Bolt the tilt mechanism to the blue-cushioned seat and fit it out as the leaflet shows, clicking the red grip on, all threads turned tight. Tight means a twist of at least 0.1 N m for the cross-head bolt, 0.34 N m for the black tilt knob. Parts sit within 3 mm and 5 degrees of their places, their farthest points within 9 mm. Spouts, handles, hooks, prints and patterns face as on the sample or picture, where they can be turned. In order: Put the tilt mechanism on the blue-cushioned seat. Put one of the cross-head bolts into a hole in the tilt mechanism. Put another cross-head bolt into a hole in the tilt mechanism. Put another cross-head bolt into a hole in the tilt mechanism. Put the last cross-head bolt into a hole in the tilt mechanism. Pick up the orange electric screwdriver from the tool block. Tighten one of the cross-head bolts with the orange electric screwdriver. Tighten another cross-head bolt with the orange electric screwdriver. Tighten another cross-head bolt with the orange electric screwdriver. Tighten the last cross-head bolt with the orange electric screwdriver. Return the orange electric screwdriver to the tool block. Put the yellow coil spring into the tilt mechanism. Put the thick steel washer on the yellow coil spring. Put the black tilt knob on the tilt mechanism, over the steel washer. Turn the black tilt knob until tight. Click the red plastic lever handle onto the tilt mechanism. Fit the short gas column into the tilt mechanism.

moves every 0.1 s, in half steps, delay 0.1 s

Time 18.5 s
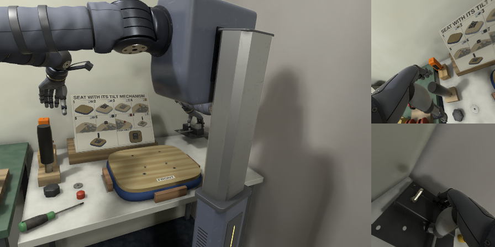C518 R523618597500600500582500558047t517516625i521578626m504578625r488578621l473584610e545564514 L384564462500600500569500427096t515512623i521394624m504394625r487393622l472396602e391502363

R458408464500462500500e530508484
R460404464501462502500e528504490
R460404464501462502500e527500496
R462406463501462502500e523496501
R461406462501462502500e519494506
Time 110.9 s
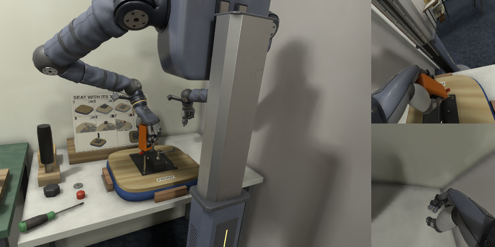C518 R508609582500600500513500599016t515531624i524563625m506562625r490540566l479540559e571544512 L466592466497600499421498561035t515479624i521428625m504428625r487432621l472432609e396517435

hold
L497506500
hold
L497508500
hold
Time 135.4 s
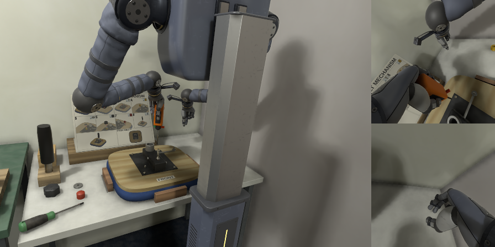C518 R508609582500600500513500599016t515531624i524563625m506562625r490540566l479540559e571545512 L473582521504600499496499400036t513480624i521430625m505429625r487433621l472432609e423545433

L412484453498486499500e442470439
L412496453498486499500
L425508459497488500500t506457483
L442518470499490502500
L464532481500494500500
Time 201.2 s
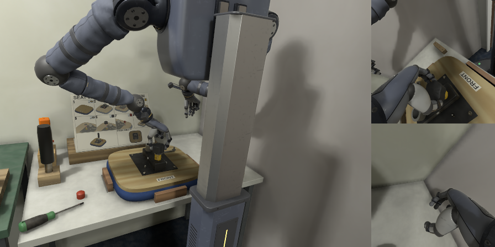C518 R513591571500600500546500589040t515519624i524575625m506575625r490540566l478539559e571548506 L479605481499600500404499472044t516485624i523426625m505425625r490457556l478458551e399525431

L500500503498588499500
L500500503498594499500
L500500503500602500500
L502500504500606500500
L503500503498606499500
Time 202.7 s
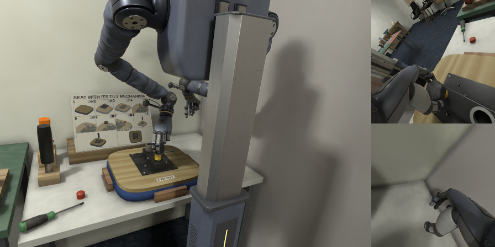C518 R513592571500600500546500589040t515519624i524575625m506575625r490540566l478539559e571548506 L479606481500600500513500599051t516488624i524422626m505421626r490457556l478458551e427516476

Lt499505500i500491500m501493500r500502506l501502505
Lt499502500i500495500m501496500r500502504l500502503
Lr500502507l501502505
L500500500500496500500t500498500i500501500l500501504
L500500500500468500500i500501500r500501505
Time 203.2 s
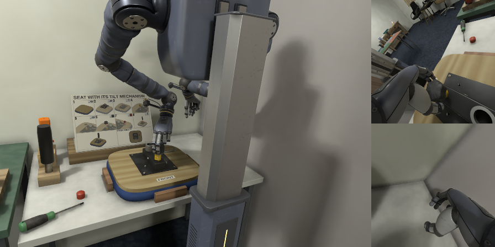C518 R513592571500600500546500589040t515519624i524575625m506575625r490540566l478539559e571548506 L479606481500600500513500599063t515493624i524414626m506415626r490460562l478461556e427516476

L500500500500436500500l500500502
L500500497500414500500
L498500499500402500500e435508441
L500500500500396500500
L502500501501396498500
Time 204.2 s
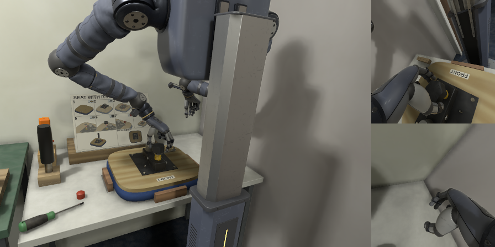C518 R513592571500600500546500589040t515519624i524575625m506575625r490540566l478539559e571548506 L479606481499600499400499502062t515492624i524415626m506415626r490460566l478461559e401520445

L503498500501416498500
L503500500501418498500
L503500500502414501500
L500500500500408503500
L499500502502402501500
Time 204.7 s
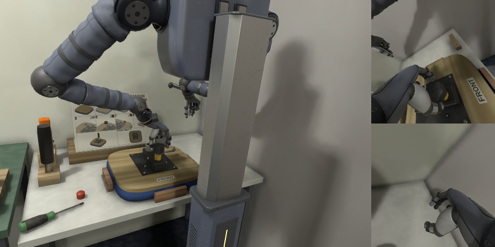C518 R513592571500600500546500589040t515519624i524575625m506575625r490540566l478539559e571548506 L480605481500600499429500429062t515492624i524415626m506415626r490460566l478461559e403531419

L499500502502398501500
L497500500500396503500
L497500500500394503500
L500500500500394503500e646548455
L500502500500396503500
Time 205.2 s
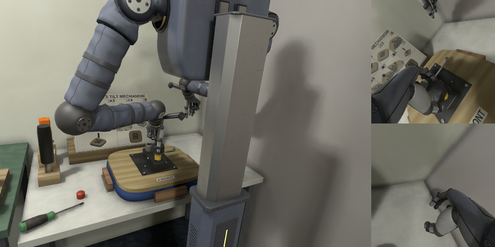C518 R513592571500600500546500589040t515519624i524575625m506575625r490540566l478539559e571548506 L479605482501600499519499402062t515492624i524415626m506415626r490460566l478461559e431549393

L500500500500402503500
L500500497497412503500e623518511
L501500498497444503500
L502500501499478502500
L500500500
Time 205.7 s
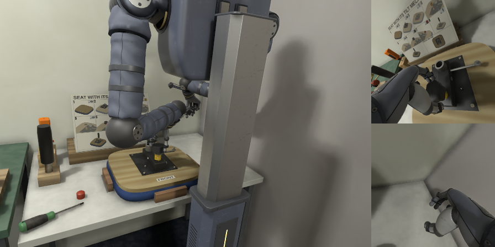C518 R513592571500600500546500589040t515519624i524575625m506575625r490540566l478539559e570548506 L479605482500600500579500439062t515492624i524415626m506415626r490460566l478461559e464555392

Lt500498500i500502500m500503500
Lt500495500i500504500m500505500
Li500504500m500505500
Lt500496500i500505500m500505500
Lt500496500i500505500m500505500
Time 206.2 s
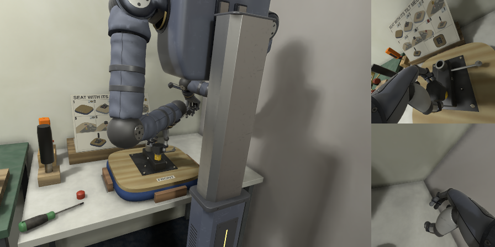C518 R513592571500600500546500589040t515519624i524575625m506575625r490540566l478539559e571548506 L479606481500600500579499439054t515488625i524419626m506420626r490460566l478461559e465555392

Lt500496500i500505500m500506500
Lt500501500i500505500m500506500
Li500506500m500500499
Lt501487499i500506499m500506498r500499499
Lt502469493i499512497m500514495r500500497l501500498
Lt504455486i498519495m500521493
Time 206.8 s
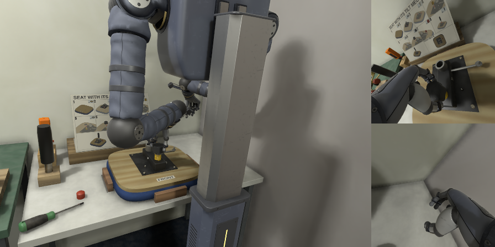C518 R513592571500600500546500589040t515519624i524575625m506575625r490540566l478539559e571548506 L479606482500600500579499439048t515488625i524425626m506423625r490460566l478461559e465555392

Lt504456485i498520494m500521492r500500497l501499497
Lt504456485i497523494m499524492r500500497
Ll500500498
Lr500500497l500500498
L498500499500502500500t503461487i498520495m500521493l500500498
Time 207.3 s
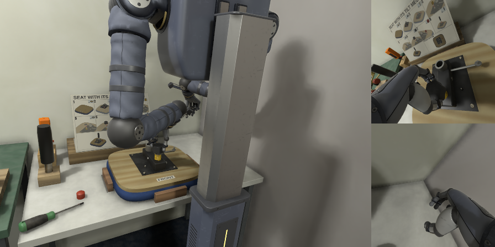C518 R513592571500600500546500589040t515519624i524575625m506575625r490540566l478539559e571548506 L479606481500600499579499439045t516484625i524425625m505424625r491460561l479460556e465555392

L500500500502528501500t502468491i499516497m501517495r499500497l500499498
L500500500502562501500r499499497l500499498
L500500500500586500500l500499498e380482492
L500500500500598500500t502465490i498517496m500518494l500499498
L502500501500602500500r500499499
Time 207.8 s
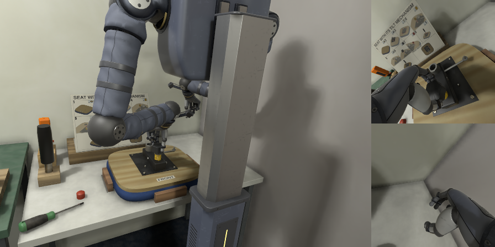C518 R513591571500600500546500589040t515519624i524575625m506575625r490540566l478539559e571548506 L479606481499600500548500413045t516485624i524425626m506424625r490459557l478459552e449553390

L502500501500604500500t502461488i498519495m499520493r500498499e358452546
L502500501500604497500t503457485i497521494m499522492
L502500501500604497500t504455484i497522494m499523492
L502500501500600497500
L502500501498596499500
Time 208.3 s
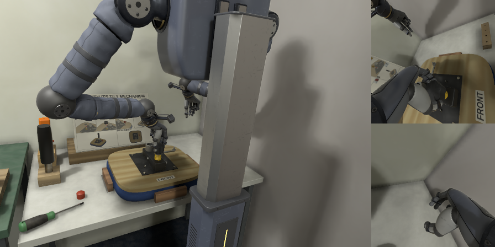C518 R513591571500600500546500589040t515519624i524575625m506575625r490540566l478539559e571548506 L479606481499600500454500411044t515485624i524426625m506425625r490458556l478458551e413540404

L502500501498592499500
L502500501498586499500
L500500503500584500500
L500500503500586500500
L500500503498586499500
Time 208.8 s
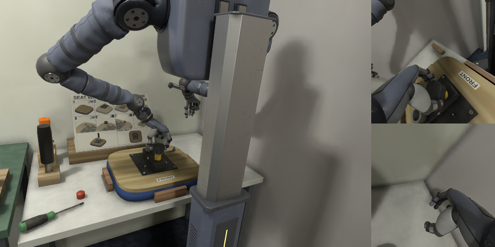C518 R513592571500600500546500589040t515519624i524575625m506575625r490540566l478539559e571548506 L479606481499600500403499477044t517485624i523426625m505425625r490457556l478458551e399521436

L500500503498592499500t501455484
L502500501500600500500
L502500501500604500500
L502500501498606499500
L503500503499606502500e569494580
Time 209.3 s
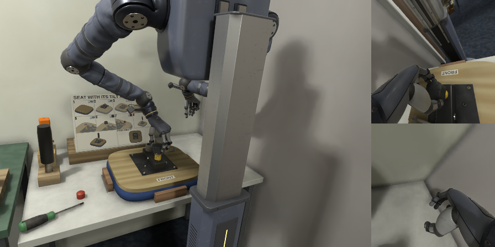C518 R513592571500600500546500589040t515519624i524575625m506575625r490540566l478539559e570548506 L479606481500600501421499561044t517485624i523426625m505425625r490457556l478458551e408518458

L503500503499606502500
L503500503500600500500t500456484
L503500503500590500500t499460488i498520495m500520493
L504500501499560502500t499481497i499509499m500510498
L504500501499524502500t501500500i500499500m500500501
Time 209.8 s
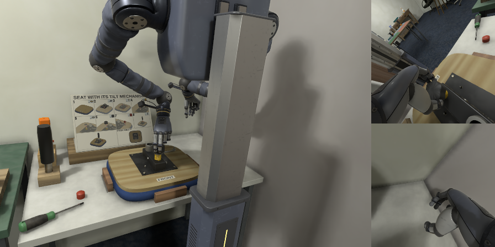C518 R513592571500600500546500589040t515519624i524575625m506575625r490540566l478539559e571548506 L478606481501600500502500600044t516485624i524426625m505425625r490457556l478458551e424516474

Lt501502500i500498500m500498500
L504500501502502501500t500503500i500497500m500497500
Lt499503500i500497500m500497500
Lt499508499i500491499m500491499r500502502l500501501
Lt499505500i500491500m501493500r500502506l500501503
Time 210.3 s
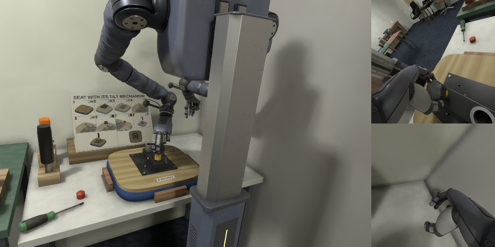C518 R513592571500600500546500589040t515519624i524575625m506575625r490540566l478539559e571548506 L479606481500600500513500599052t517488625i524422626m505421626r490457556l478458551e427516476

Lt499502500i500495500r500500505l500501503
Lt499499500m501500500r500500503l501502506
Lt499498500r500500502l500500503
L500500500500476500500i500501500r500500502l500499503
L500500500500440500500r500500502l500500502
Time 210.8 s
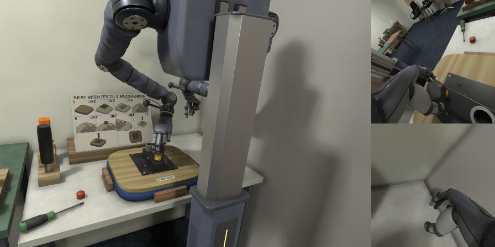C518 R513592571500600500546500589040t515519624i524575625m506575625r490540566l478539559e571548506 L479606481500600500513500599062t516492624i524414626m506415626r490459562l478461557e427516476

L500500500500416500500r500500502l501501503
L498500499500404500500r500500502
L498500499500398500500r500500502e435508431
L501500498501396498500
L503500500501396498500r500501501e438502421
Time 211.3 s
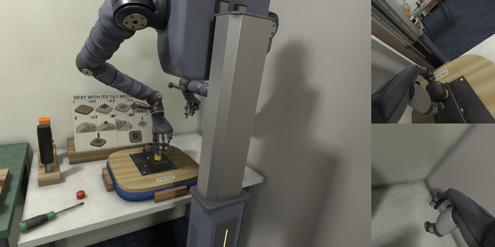C518 R513592571500600500546500589040t515519624i524575625m506575625r490540566l478539559e571548506 L479606481499600500440500580061t515492624i524415626m506415625r490459565l479461560e413520462

L502500501501398498500
L500500503501402498500
L500500500500408500500
L501498498500414500500e481518419
L503498500503418500500
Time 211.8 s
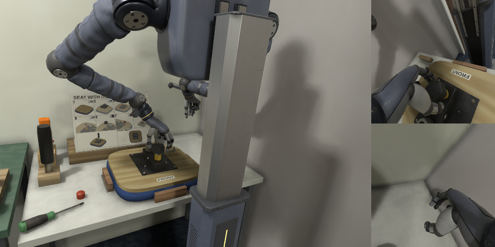C518 R513592571500600500546500589040t515519624i524575625m506575625r490540566l478539559e571548506 L479606481499600499401499489061t515492624i524415626m506415625r490460566l479461560e399522437

L503500500503418500500
L503500500500414500500
L500502500500408500500
L499502502502404501500
L497500500500398503500
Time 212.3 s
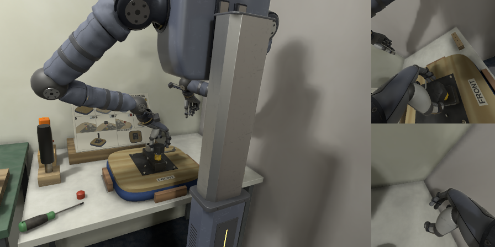C518 R513592571500600500546500589040t515519624i524575625m506575625r490540566l478539559e571548506 L480606481501600499433500425061t515492624i524415626m506415625r490460566l479461560e406534413

L497500500500396503500
L499500502500394503500
L500500500500394503500e647550450
L498502499500396503500
L498502499500402503500e643528493
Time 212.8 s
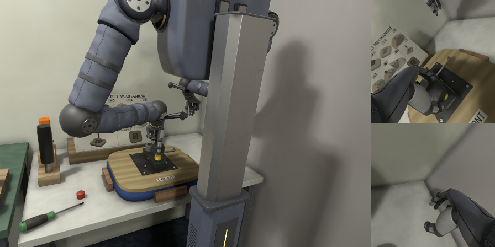C518 R513592571500600500546500589040t515519624i524575625m506575625r490540566l478539559e571548506 L479606482501600500525499403061t515492624i524415626m506415625r490460566l479461560e439551391

L501500498497410503500
L503500500497436503500
L503500500499472502500
hold
Lt500499500m500501500
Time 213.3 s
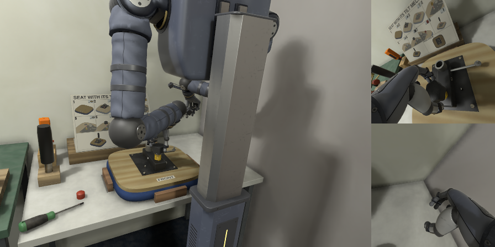C518 R513592571500600500546500589040t515519624i524575625m506575625r490540566l478539559e571548506 L479606482500600500579500439061t515492624i524415626m506415625r490460566l479461560e466555391

Lt500495500i500505500m500505500
hold
L503500500t500495500i500505500m500505500
Lt499500500i500505500m500505500
Lt500501500i500505500m500505500
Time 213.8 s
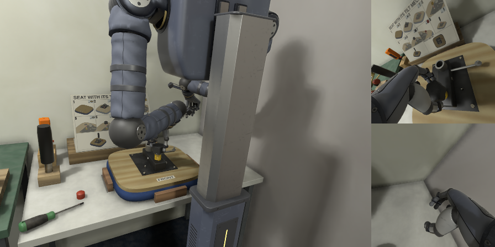C518 R513592571500600500546500589040t515519624i524575625m506575625r490540566l478539559e571548506 L479606481500600500579500439053t515488624i524420626m506420626r490460566l479461560e466555391

L498500499500498500500i500505500m500505500
Li500505500m500500499
L501500498t500498500i500501500m500501499
Lt501480497i499509498m500509497r500500498l500500498
Lt503464492i498517496m499517495r500500497
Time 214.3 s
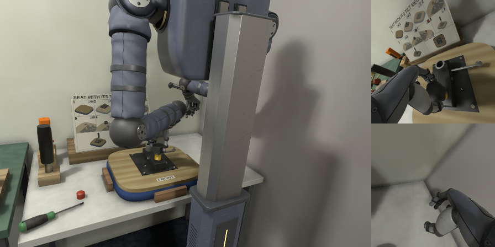C518 R513592571500600500546500589040t515519624i524575625m506575625r490540566l478539559e571548506 L479606482500600500579500439050t515489624i524425626m506423625r490460566l479461560e466555391

Lt504456487i497522494m499522493l501500497
Lt503458487i497522494r500500497
Lt504457485i497524493m499524492r500500497l501499497
hold
Lr500500497l500500498
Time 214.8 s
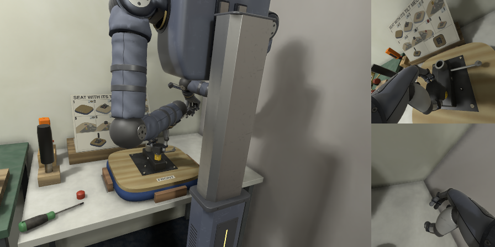C518 R513592571500600500546500589040t515519624i524575625m506575625r490540566l478539559e571548506 L479606481500600500579500439045t515484624i524425625m505424625r490460561l479460556e466555391

Lt503457485l500500498
Lr500499497l500500498
L500500500500522500500e464500496
L500500500500556500500r500499498l500499498
L500500500500582500500
L500500500501596498500e364476502
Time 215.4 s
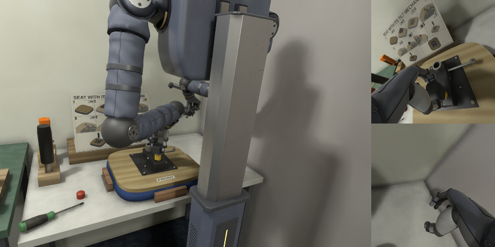C518 R513592571500600500546500589040t515519624i524575625m506575625r490540566l478539559e571548506 L479606481500600499566500425044t516484624i523425625m505425625r490459558l479460553e458555390

L500500500501604498500t502457485r499499499l500499499
L500500500500604500500
L502500501500604500500e363446563
L502500501501606498500r500498499
L502500501500602497500
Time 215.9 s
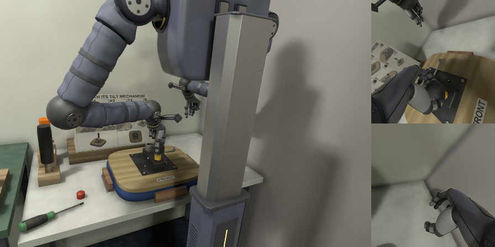C518 R513591571500600500546500589040t515519624i524575625m506575625r490540566l478539559e571548506 L479606481499600500476499403044t515485624i523426625m505425625r490458556l478458551e421545398

L502500501498596499500
L502500501498594499500
L499500502500590497500
L499500502500588497500
L499500504500586500500
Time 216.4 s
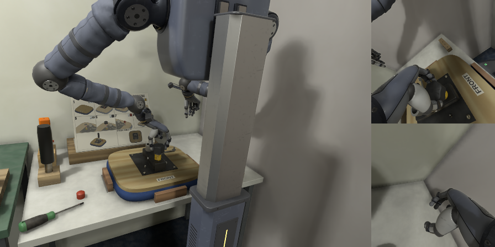C518 R513592571500600500546500589040t515519624i524575625m506575625r490540566l478539559e571548506 L479606481499600500409500459044t515485624i523427625m505426625r490457556l478458551e400526428

L499500504500586500500e520476586
L500500503500592500500
L500500503498600499500t501456485i498522494m501522492
L500500503498604499500
L502500504500606500500e562496585
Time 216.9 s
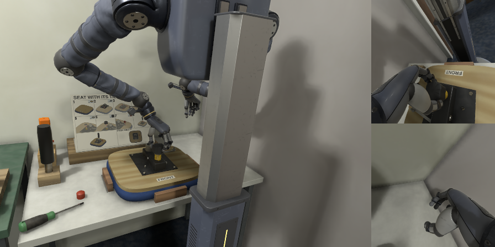C518 R513591571500600500546500589040t515519624i524575625m506575625r490540566l478539559e571548506 L479606480500600500409499542044t515485624i524426625m505425625r490457556l478458551e405519452

L502500504500606500500
L502500504500606500500
L503500503500600500500e570488566
L503500503499590502500t502457486i497521494m499522492
L505500504499564502500t500479496i498510498m499511497
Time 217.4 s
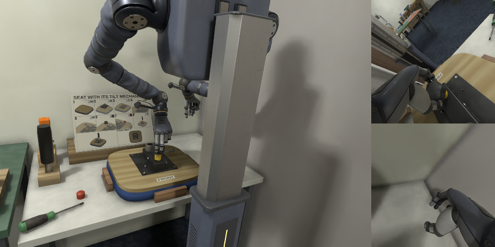C518 R513591571500600500546500589040t515519624i524575625m506575625r490540566l478539559e571548506 L478606481501600501484499599045t514485624i525427625m507425625r490457556l478458551e421517472

L506500502500530500500t501500500i500499500m500501500
Lt500502500i500499500m500499500
L504500501t499503500i500498500m500498500
Lt499503500i500497500m500497500
Lt499507500i499492500m500492500r500502502l500501502
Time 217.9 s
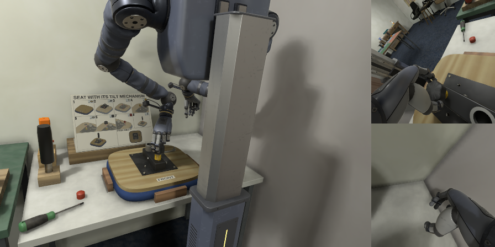C518 R513592571500600500546500589040t515519624i524575625m506575625r490540566l478539559e570548506 L479606481501600500513500599050t515488624i525424625m507423625r490457556l478458551e427516476

Lt500505500i499489500m500491500r500501504l501502503
Lt501502500i499493500m500495500r500502507l501502505
Lt501499500i500498500m499499500l500501503
Lr500501503
L500500500500478500500r500500502l500500502
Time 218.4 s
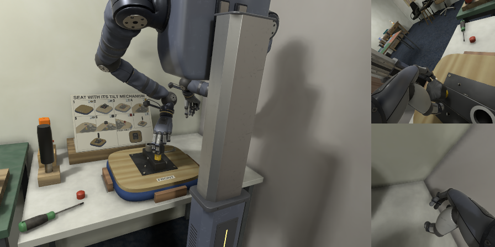C518 R513592571500600500546500589040t515519624i524575625m506575625r490540566l478539559e571548506 L479606481501600500513500599064t515493624i524414625m507414626r490459562l478460556e427516476

L500500500500444500500t500499500r500500502
L500500500500418500500r500500502e446508458
L500500500500404500500r500500502l501500502
L500500500500398500500
L501500498500396500500e433504427
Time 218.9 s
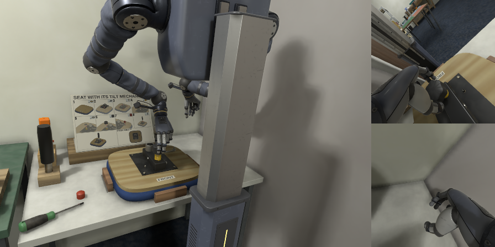C518 R513592571500600500546500589040t515519624i524575625m506575625r490540566l478539559e571548506 L479606481500600500458500591062t515492624i524415625m506415626r490459565l478461558e417518467

L500500500501396498500i499501500l500500501
L502498501501398498500
L500498500500402500500
L500500500500408500500
L502500501503412500500e478516423
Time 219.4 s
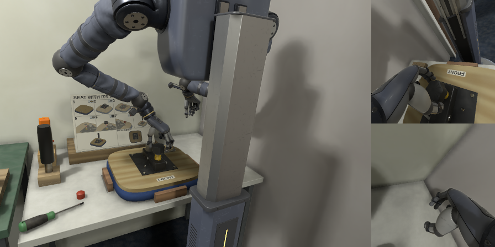C518 R513592571500600500546500589040t515519624i524575625m506575625r490540566l478539559e571548506 L479606481499600499401499517062t515492624i523415625m506415626r490459566l479461559e402520447

L503500500503416500500
L504500498501418498500
L503498500500414500500
L500500500502410501500
L499500502502404501500
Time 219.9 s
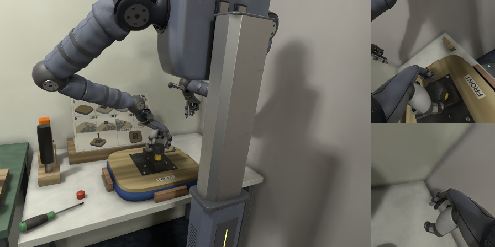C518 R513592571500600500546500589040t515519624i524575625m506575625r490540566l478539559e571548506 L480606481500600499420500439061t515492624i523415625m506415626r490459566l479461559e402530421

L499500502500398503500
L497500503500396503500
L497500500502396504500
L498500499500394503500
L498500499500394503500e649540470
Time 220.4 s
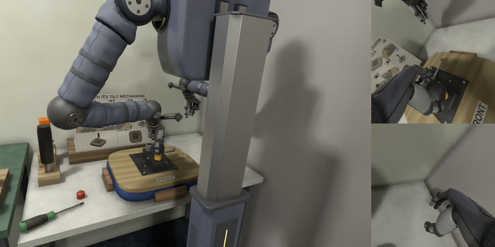C518 R513592571500600500546500589040t515519624i524575625m506575625r490540566l478539559e571548506 L479606482501600499503499400061t515492624i523415625m506415626r490459566l479461559e429548394

L498502499500400503500
L500500500500408503500
L501500498497434503500e593512517
L503500500499470502500
L500500500499492502500
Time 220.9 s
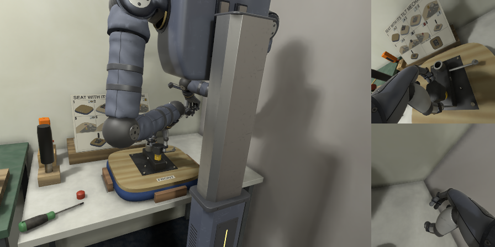C518 R513592571500600500546500589040t515519624i524575625m506575625r490540566l478539559e571548506 L479606481500600500578500438061t515492624i523415625m506415626r490459566l479461559e464555392

hold
Lt500495500i500505500m500505500
hold
Lt500495500i500505500m500505500
Lt500496500i500505500m500505500
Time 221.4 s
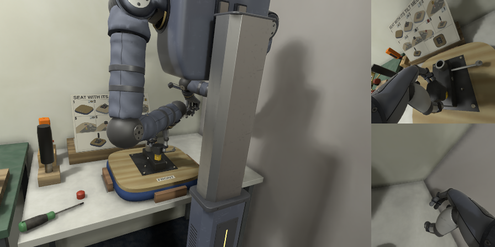C518 R513592571500600500546500589040t515519624i524575625m506575625r490540566l478539559e571548506 L479606481500600500579500439055t515488624i523419625m506418626r490459566l479461559e465555392

Lt500501500i500505500m500505500
Lt500501500i500505500m500505500
Lt500499500i500501500m500501500
Lt501481498i500507499m500507498r500500499l500500499
Lt503464492i499514497m500514495r500500497l500500497
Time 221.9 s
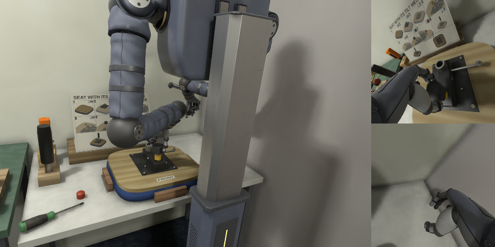C518 R513592571500600500546500589040t515519624i524575625m506575625r490540566l478539559e571548506 L479606481500600500579500439050t515489624i523424626m506423626r490459566l479461559e464555392

Lt504455485i498521494m500520492l501500497
Lr500500497
Lt504456484i498524494m499523492r500500497l501499498
Ll501499498
Li497523494r500500497l500500498
